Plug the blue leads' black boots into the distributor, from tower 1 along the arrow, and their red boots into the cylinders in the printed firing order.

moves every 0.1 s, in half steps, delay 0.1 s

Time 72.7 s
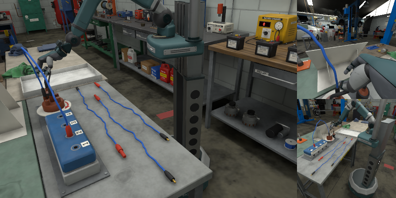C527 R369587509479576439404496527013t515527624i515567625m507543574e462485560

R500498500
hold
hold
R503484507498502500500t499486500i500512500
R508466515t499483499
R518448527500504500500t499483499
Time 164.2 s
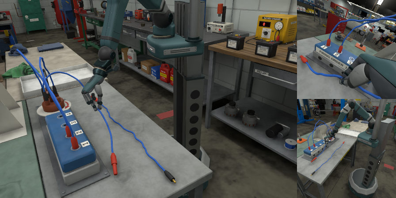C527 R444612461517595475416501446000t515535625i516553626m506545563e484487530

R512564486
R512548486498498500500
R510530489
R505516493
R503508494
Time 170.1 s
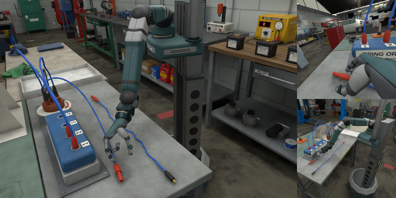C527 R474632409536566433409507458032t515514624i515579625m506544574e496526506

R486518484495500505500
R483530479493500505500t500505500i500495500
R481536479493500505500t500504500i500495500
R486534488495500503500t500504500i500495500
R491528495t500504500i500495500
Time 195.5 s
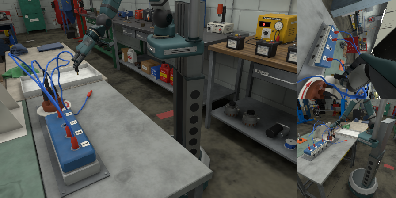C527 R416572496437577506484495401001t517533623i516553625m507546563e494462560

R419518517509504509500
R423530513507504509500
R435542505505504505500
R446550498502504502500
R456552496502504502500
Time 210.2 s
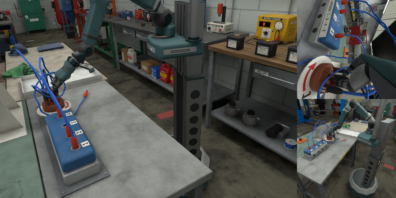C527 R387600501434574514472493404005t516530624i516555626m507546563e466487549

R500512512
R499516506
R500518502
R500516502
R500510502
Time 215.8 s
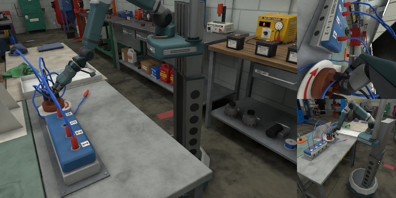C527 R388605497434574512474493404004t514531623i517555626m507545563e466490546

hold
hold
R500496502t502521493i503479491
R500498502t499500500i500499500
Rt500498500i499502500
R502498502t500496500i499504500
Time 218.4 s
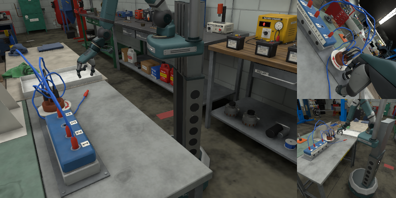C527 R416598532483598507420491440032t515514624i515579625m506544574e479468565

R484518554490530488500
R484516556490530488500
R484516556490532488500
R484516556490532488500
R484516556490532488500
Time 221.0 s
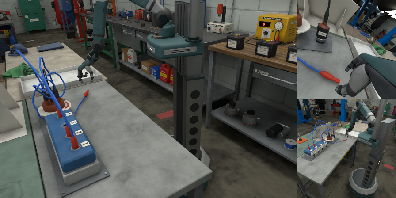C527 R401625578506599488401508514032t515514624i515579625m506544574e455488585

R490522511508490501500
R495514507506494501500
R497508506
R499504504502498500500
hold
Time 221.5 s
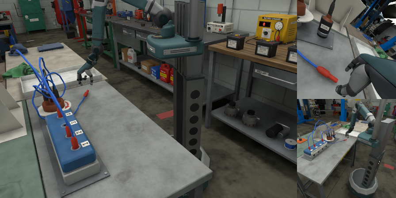C527 R399630581505600494400506506032t515514624i515579625m506544574e451492586

R500500500
hold
hold
R500506486500498500500t500504500i500496500
R502512470500494500500
R502516458500490500500t500504500i500495500
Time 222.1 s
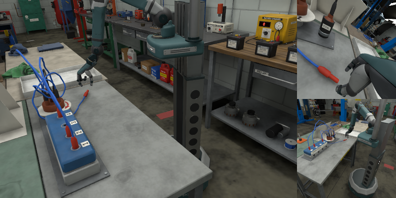C527 R399631580506600495400506505031t516515624i516579625m506544574e451493585

R501520450500488502500t500504500i500496500
R503526448500488502500i500496500
R505530454500490500500t499503500i499496500
R502530470t499503500i499496500
R500528486500498500500t500503500i500496500
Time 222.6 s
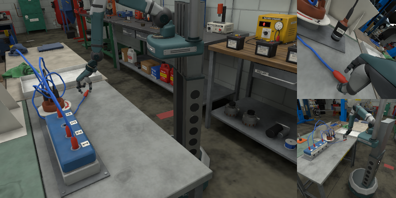C527 R399638567506600496400506495022t515520624i515572625m506544574e448499578

R501518494t500504500i500496500
Rt500504500i500496500
R500500498500500500500t500504500i500496500
Rt500504500i500496500
Rt500504500i500496500
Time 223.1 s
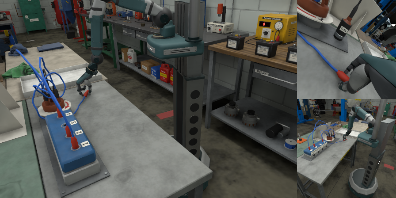C527 R399641566506600495400506494014t515525624i515567625m506544574e447502577

Rt500504500i500496500
R500498500502496500500t500504500i500495500
R500498500506490501500t500504500i500495500m500500501
R500500498510484501500t499500500i500499500
R500500498514478504500t500505499i501494498m500500499
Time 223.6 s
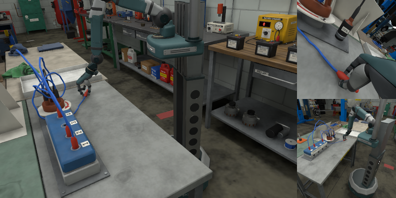C527 R399641566506600499401505489008t515529625i515562626m506544574e447502576

R501500496516472504500t501511497i502489496m500500497
R503498496518470505500t501514496i502487495
R503498496520470505500m500500497
R503500496520468505500t501514496i502487496m500500497
R503502496519468507500m500500497
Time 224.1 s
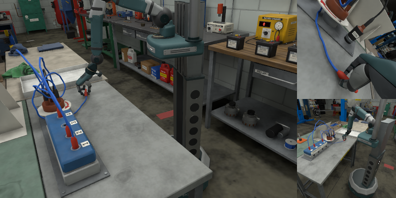C527 R399641566500599514406505467006t516531624i516560625m506544571e447502575

R503502496519470509500m500500497
R503500496519470509500m500500497
R505500497519470511500
R505502497519472511500m500500497
R505502497518472513500
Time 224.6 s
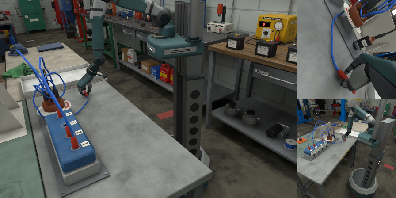C527 R400641565484594531420506440004t516532624i516559625m506544567e447502573

R505502497518472515500m500500497
R504502499518472515500
R504504499520474517500
R506504499520474519500
R506504499519476521500
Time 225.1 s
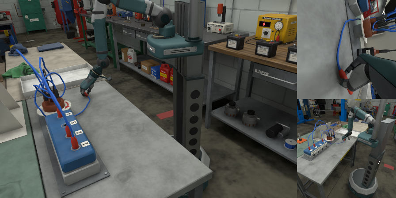C527 R400641565464585540435508424004t517533624i516560625m506544564e446505571

R506504501517478523500
R506506501519478523500
R504506501519480523500
R504506501518482527500
R506506501516484529500
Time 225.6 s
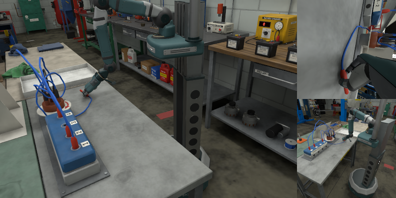C527 R400641565440567543450511414004t517533624i516560625m506544564e444512569

R504506501515486524500
R504504501513490520500
R502504500510492516500
R502502500505496509500
R500502500501498504500t499511497m500501499
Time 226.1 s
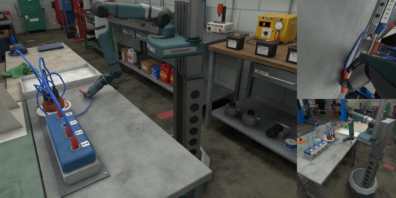C527 R400642565423548542459513410004t517533624i516560625m506544564e442521567

hold
hold
Rt498509497i501490496
Rt498505498i501494498
Rt498503499i501495499
R500496498t498505499i501493498m500499501
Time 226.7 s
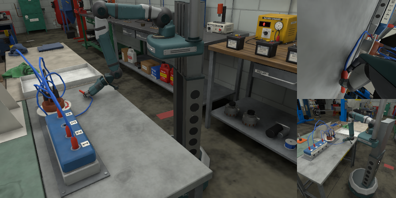C527 R400642565422546542459512410005t516533624i516560625m506545563e442522567

R501484494502498500500t500510497i502488496
R501466490500498500500t500512496i502487495
R503444480498496500500t500513496i502486495
R506428471494496499500m500501499
R512424457483498493500i502487496
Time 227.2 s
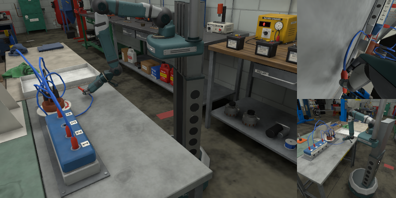C527 R401635563421546540460512409004t515533624i516560625m506544564e444515566

R520428446473502488500
R524442443469504488500
R526458443470504486500t501515495i503484494
R526466445468506483500t502518494i503481492
R528466447468506483500t503521493i504478491
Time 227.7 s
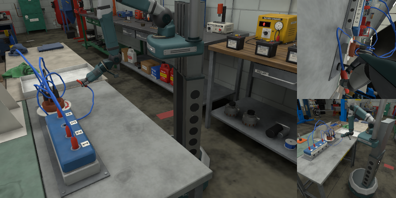C527 R406618549427562530459495409004t515533623i516560625m506545562e454496561

R528466445468506483500t503524491i504476489
R528466445468508483500t504526489i504474487
R526466445470508482500t505527488i499474486
R526468445471508480500t507527489
R526468443471508480500t508527488i504474487
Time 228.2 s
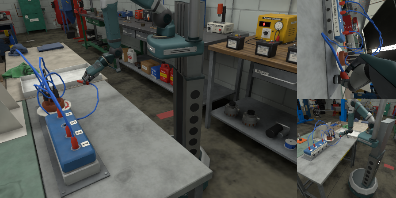C527 R414610534440579514450477416002t512534623i517558625m506545562e464485557

R526470443471508480500
R526472443473508480500
R526472443473508478500
R525474441473508478500
R523476439473510478500
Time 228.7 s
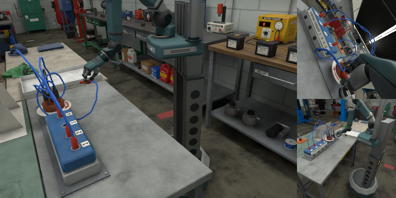C527 R421602519457590495438467429001t513535623i517558625m506545562e474477554

R523478439473510476500t509527488
R523478439473510476500
R523482439475510476500
R523484437475510476500
R523484435475510474500
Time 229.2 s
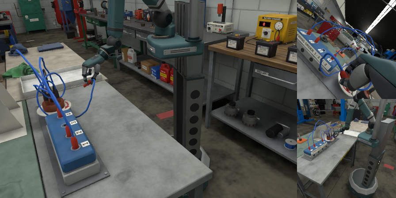C527 R427597503474594477426466442002t515534623i517558625m506545562e481473551

R521486434475510474500
R519488436477510475500
R520488434477510475500
R521488434478512473500
R521490434480512473500
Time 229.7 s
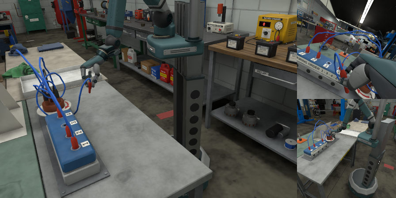C527 R434593484495590457412475459002t518534624i517558624m506545562e485473547

R520490434480512473500
R514492431480514473500
R499494425482514473500
R481496421483514475500t500527488i504475488
R460502428488512482500
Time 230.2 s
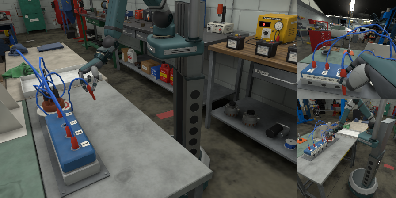C527 R438590467509581442404491472002t521534624i517557624m506545562e487476541

R442506439493510491500
R436506454496506497500
R440506465498504500500
R444506470500504500500
R445506472t498527488
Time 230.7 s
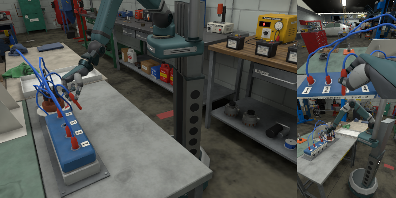C527 R424591448512575435402501483002t521534624i516557624m506545562e481486534

R456504480498502502500
R469502488498502502500
R483500493
R490500497
hold
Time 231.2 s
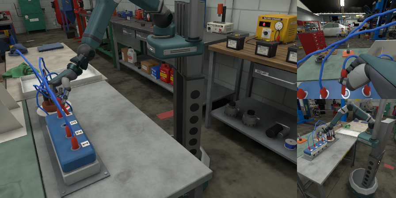C527 R414593443510575435401500485002t520534624i516558624m506545562e477493531

Rt497527488
hold
hold
hold
R500502502499498504500t501528488i506472487
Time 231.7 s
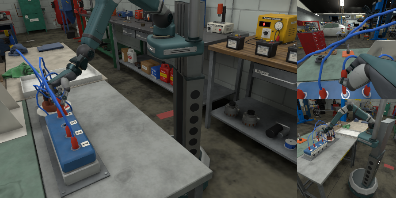C527 R414593443510575435401500485002t518534623i516558625m506545562e477493531

R500508502497498510500
R498514502492496515500
R497518504489494521500
R497522504489494523500t501529487i506471486
R499524504489496521500
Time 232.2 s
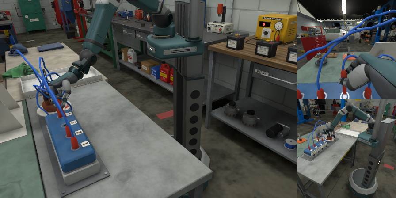C527 R413595443505573432402491483002t518534624i516557625m506545562e475496530

R499524504492498515500
R500520502497498508500
R500516500
R500508500500500502500
R500504500
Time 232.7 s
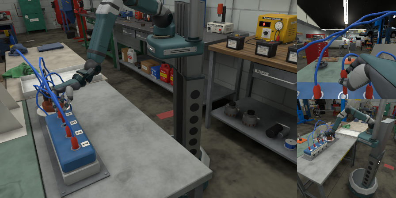C527 R413601443498569428405477481003t518534624i516558625m506545562e473502528

Rt501531487i506470485
hold
hold
Rt501529488i505472487
R503502496498500500500t500522493i504479492m500500499
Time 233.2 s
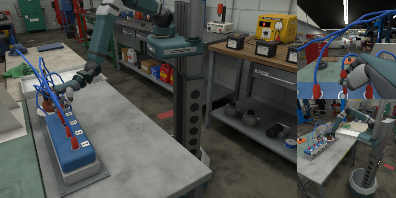C527 R412601443497569427405476481005t517532625i516558626m506545562e473502528

R507504493t499517495i502484494
R509504493498498500500i501483494
hold
R502504498
R500508498
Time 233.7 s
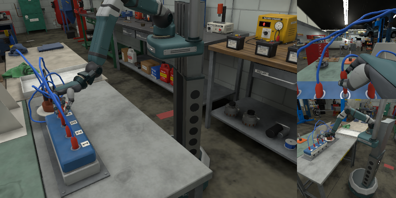C527 R414602442498568426405476481007t516530625i515560626m506545561e473503527

R500510498
R502512500
R502512500t500521494i503481493m500500501
Rt501524492i504478491
Rt501526491i505475490
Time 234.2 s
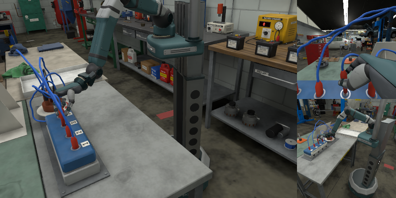C527 R414603442498567426405476481007t517531625i515560626m506545562e473505526

Rt501529489i505472488
Rt501532487i506469486
R500506500t502534485i507467483
R500496500
R500490500
